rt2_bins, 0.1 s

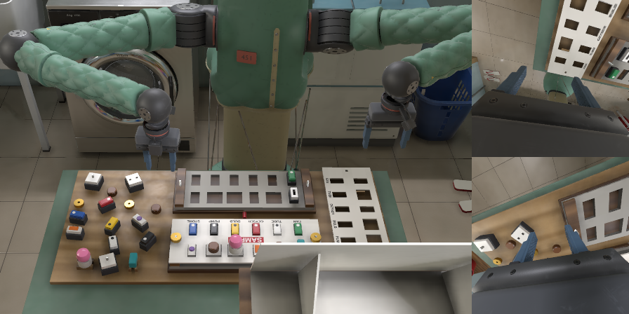R 631 -257 93, 0 1 -100, 4 100 1, 56. L 592 342 181, 0 0 -100, 7 -100 0, 90. Base. Camera 1801 -2 1232, -73 -3 -68, -6 100 2

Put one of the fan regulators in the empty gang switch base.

0 129 105 128 128 128 127 126 128 128 128 128 128 128 46 128 128 128
